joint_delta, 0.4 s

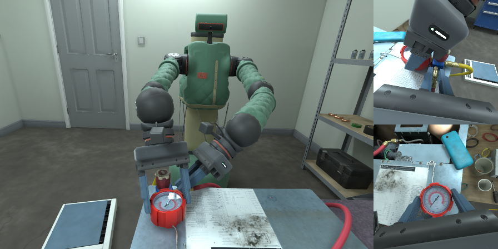R joints 76 10 -37 33 -136 70 -9, 1204 -205 37, 49 19 -85, 34 -94 -1, 75. L joints 81 -2 -71 29 -73 52 -63, 1134 -175 26, 30 -73 -61, -95 -27 -15, 15. Torso joints 460. Camera 1543 -185 336, -94 3 -34, 2 100 4

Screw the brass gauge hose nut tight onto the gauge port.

R500500498502497500503490 L490553448628422380520485
